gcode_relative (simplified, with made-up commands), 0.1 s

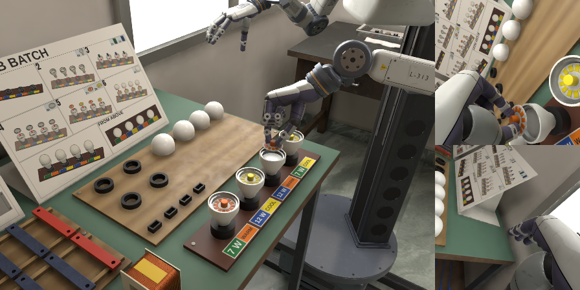R 464 -83 988, 30 16 -94, 83 44 34, 96, tips 15 -12 123, 21 106 124, 4 106 125, -13 107 122, -28 104 102. L 369 390 936, 27 40 -87, -83 55 0, 1, tips 15 -35 124, 16 -58 125, 6 -44 66, -10 -41 59, -21 -40 54. Base. Camera 489 1061 1358, 0 -84 -55, -100 -1 1

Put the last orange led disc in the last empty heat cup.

T2 G91 G1 X-0.4 Y0.1 Z0.0 A0.0 B0.0 C0.0 S0.0
